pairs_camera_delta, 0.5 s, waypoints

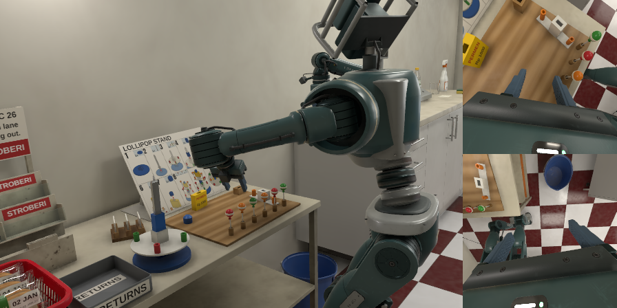R 358 -161 1618, 6 97 24, 53 -23 82, 110. L 16 115 1410, 28 69 67, 91 3 -42, 54. Base. Camera 565, -6 -97 -24

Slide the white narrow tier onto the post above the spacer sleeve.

R: position x=+0 y=+0 z=+0 rotation rx=-0.1 ry=+0.0 rz=+0.0 | L: position x=+86 y=+5 z=+135 rotation rx=+1.8 ry=+27.9 rz=+6.9 | base forward=+0 left=+0 turn_left=+0.0
